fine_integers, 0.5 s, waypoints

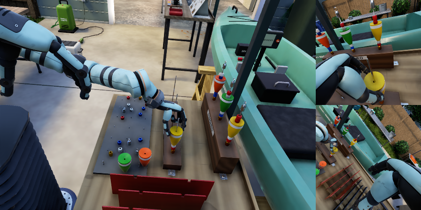R 408 -229 446, 0 0 -100, 100 0 0, 81, tips 13 -10 103, 18 89 104, 3 90 105. L 677 -26 133, 17 -47 -87, -94 -34 0, 30, tips 12 -7 104, 12 -61 105, 5 -37 53. Base. Camera 515 -477 616, 15 76 -63, 99 -14 7
40770,-22918,44602,-22176,-22203,1,8060,1260,-1032,10331,1784,8896,10429,338,8961,10529,67747,-2647,13299,22772,-15897,6110,2979,1246,-698,10443,1235,-6144,10518,526,-3730,5317,0,0,0

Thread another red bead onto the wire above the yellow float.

40735,-22861,44624,-22184,-22210,13,8060,1258,-1031,10331,1784,8896,10429,337,8960,10529,56568,11156,12107,20892,-17769,5567,3400,1242,-689,10445,1224,-7095,10518,526,-3654,6198,-6,-18,-2
